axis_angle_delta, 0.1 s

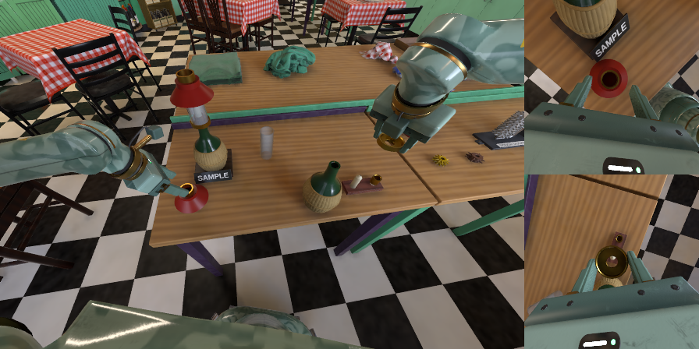R 536 -244 221, 30 -29 -91, -69 -72 0, 54. L 431 276 97, 31 -27 -91, -67 -75 0, 68. Camera 183 10 506, 60 8 -80, 13 -99 0

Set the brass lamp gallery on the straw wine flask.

right position: -2.2 4.7 1.6; rotation: 0.46 0.88 0.14 0.2; gripper: 4.8
left position: 0.0 0.0 0.0
